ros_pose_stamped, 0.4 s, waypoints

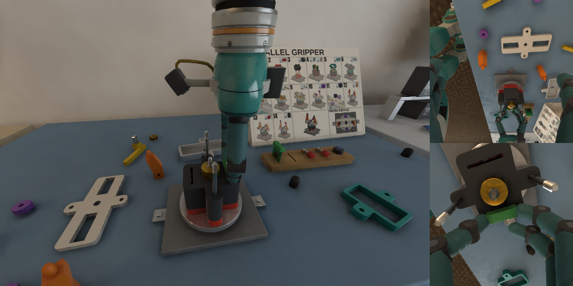R 375 -72 105, 3 -1 -100, 97 -24 3, 26, tips 0 -23 145, 12 24 147, -12 16 145. L 344 254 225, 0 -30 -95, 100 -7 3, 126, tips 0 75 145, 12 -74 147, -12 -74 147. Base. Head -9 30. Camera 197 -15 251, 85 -14 -51, -16 -99 0
right_pose: {position: {x: 0.3754, y: -0.0719, z: 0.1053}, orientation: {x: 0.789, y: 0.614, z: 0.008, w: 0.014}}
right_gripper: {position: 0.0257}
right_thumb: {thumb_x: 0.0000, thumb_y: -0.0228, thumb_z: 0.1450}
right_index: {index_x: 0.0115, index_y: 0.0243, index_z: 0.1469}
right_middle: {middle_x: -0.0115, middle_y: 0.0157, middle_z: 0.1448}
left_pose: {position: {x: 0.3441, y: 0.2536, z: 0.2246}, orientation: {x: 0.724, y: 0.672, z: -0.102, w: 0.114}}
left_gripper: {position: 0.1261}
left_thumb: {thumb_x: 0.0000, thumb_y: 0.0751, thumb_z: 0.1454}
left_index: {index_x: 0.0115, index_y: -0.0741, index_z: 0.1465}
left_middle: {middle_x: -0.0115, middle_y: -0.0741, middle_z: 0.1465}
base: {forward: 0.0000, left: 0.0000, turn_left: 0.000}
head: {pan: -0.162, tilt: 0.532}

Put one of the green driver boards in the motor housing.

right_pose: {position: {x: 0.3753, y: -0.0720, z: 0.1050}, orientation: {x: 0.789, y: 0.614, z: 0.007, w: 0.014}}
right_gripper: {position: 0.0332}
right_thumb: {thumb_x: 0.0000, thumb_y: -0.0273, thumb_z: 0.1451}
right_index: {index_x: 0.0115, index_y: 0.0287, index_z: 0.1471}
right_middle: {middle_x: -0.0115, middle_y: 0.0198, middle_z: 0.1448}
left_pose: {position: {x: 0.3441, y: 0.2536, z: 0.2246}, orientation: {x: 0.724, y: 0.672, z: -0.103, w: 0.114}}
base: {forward: 0.0001, left: 0.0001, turn_left: 0.000}
head: {pan: -0.160, tilt: 0.532}
